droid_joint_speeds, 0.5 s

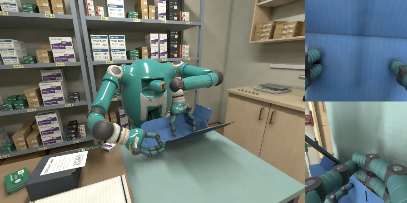R joints 51 34 -9 67 -83 83 -70, 576 -146 42, 11 88 -46, -5 -45 -89, 0, tips 0 -6 144, 12 3 146, -12 3 146. L joints 87 36 -72 104 -113 91 -2, 463 31 21, 28 5 -96, 5 -100 -4, 92, tips 0 55 145, 12 -54 146, -12 -54 147. Torso joints 477. Base. Camera 1036 -342 392, -90 33 -30, 35 94 -3

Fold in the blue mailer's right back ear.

[-0.01, -0.05, 0.00, 0.01, -0.05, -0.02, 0.01, 1.00, 0.000, 0.000, 0.000, 0.000, 0.000, 0.000, 0.000, 0.000, 0.000, 0.00, 0.00, 0.00, 0.00, 0.00, 0.00, 0.00, 0.24, 0.000, 0.000, 0.000, 0.000, 0.000, 0.000, 0.000, 0.000, 0.000, 0.000, 0.000, 0.000, 0.000]
